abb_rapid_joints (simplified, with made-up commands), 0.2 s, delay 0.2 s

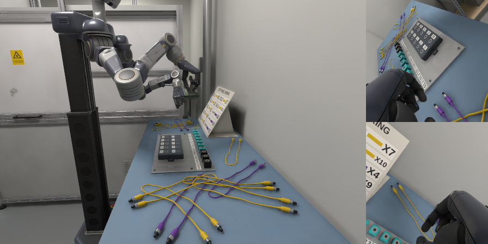R joints 49 64 -65 114 44 -97 45, 488 -191 303, 0 0 -100, 100 0 0, 1, tips 16 34 122, 16 57 123, 6 44 73, -10 41 65, -21 39 59. L joints 57 34 -62 94 68 -94 -81, 434 175 137, 17 -2 -99, 12 99 0, 15, tips 17 -25 107, 17 -67 108, 6 -43 75, -10 -40 66, -22 -39 59. Torso joints 726. Base. Camera 395 -1159 405, 5 96 -26, 100 -5 -1
T_ROB_R: MoveAbsJ [48.9,64.4,-65.0,114.1,44.0,-97.0,44.6], v10, fine, tool0;
T_ROB_R: g_MoveTo 1.3;
T_ROB_R: Set_thumb [15.7,33.9,122.4];
T_ROB_R: Set_index [16.3,56.6,122.9];
T_ROB_R: Set_middle [6.3,43.8,73.1];
T_ROB_R: Set_ring [-9.9,40.9,65.3];
T_ROB_R: Set_little [-21.3,39.0,58.8];
T_ROB_L: MoveAbsJ [57.1,34.3,-62.1,94.0,67.7,-94.3,-81.2], v10, fine, tool0;
T_ROB_L: g_MoveTo 14.7;
T_ROB_L: Set_thumb [17.1,-25.5,106.5];
T_ROB_L: Set_index [17.5,-66.9,107.7];
T_ROB_L: Set_middle [6.2,-43.5,74.6];
T_ROB_L: Set_ring [-9.8,-39.6,66.1];
T_ROB_L: Set_little [-21.7,-39.2,59.3];
Set_torso [725.8];
Set_base [0.0,0.0,0.0];

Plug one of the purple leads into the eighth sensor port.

T_ROB_R: g_MoveTo 12.4;
T_ROB_R: Set_thumb [14.4,27.8,124.9];
T_ROB_R: Set_index [14.7,65.9,125.7];
T_ROB_R: Set_middle [6.3,43.8,74.1];
T_ROB_R: Set_ring [-9.9,39.6,65.8];
T_ROB_R: Set_little [-20.5,38.8,59.3];
T_ROB_L: MoveAbsJ [46.4,39.0,-63.9,83.1,73.8,-95.3,-101.3], v300, fine, tool0;
T_ROB_L: g_MoveTo 12.6;
T_ROB_L: Set_thumb [17.2,-27.1,106.4];
T_ROB_L: Set_index [17.5,-65.8,107.7];
T_ROB_L: Set_middle [6.2,-43.5,73.7];
T_ROB_L: Set_ring [-9.8,-41.0,66.2];
T_ROB_L: Set_little [-21.5,-39.3,59.2];
Set_base [-0.2,-0.1,0.0];
